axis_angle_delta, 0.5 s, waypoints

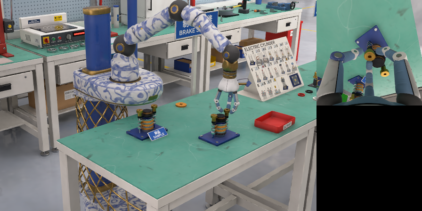R 602 141 126, -1 0 -100, 44 -90 0, 36, tips 0 -26 147, 23 13 147, -22 13 147. Base. Camera 1773 -1375 848, -68 64 -35, 68 73 1

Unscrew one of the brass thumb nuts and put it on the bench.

position: 0.0 0.0 0.0; rotation: -0.01 0.00 -1.00 66.3; gripper: 2.8; thumb: 0.0 0.4 0.0; index: -0.4 -0.2 0.0; middle: 0.5 -0.3 -0.1
base: 0.0 0.0 0.0
